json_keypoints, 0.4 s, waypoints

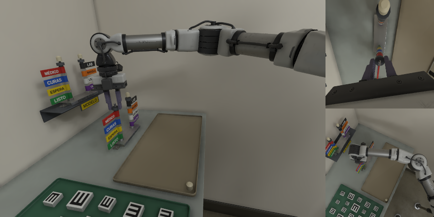R 821 260 166, 0 -2 -100, -61 -79 2, 26. Camera 256 467 381, 73 -57 -38, -63 -78 -5
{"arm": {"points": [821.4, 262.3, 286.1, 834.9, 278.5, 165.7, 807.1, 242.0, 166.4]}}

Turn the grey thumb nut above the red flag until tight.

{"arm": {"points": [821.5, 262.2, 287.0, 839.5, 281.4, 166.4, 803.5, 236.0, 167.7]}}
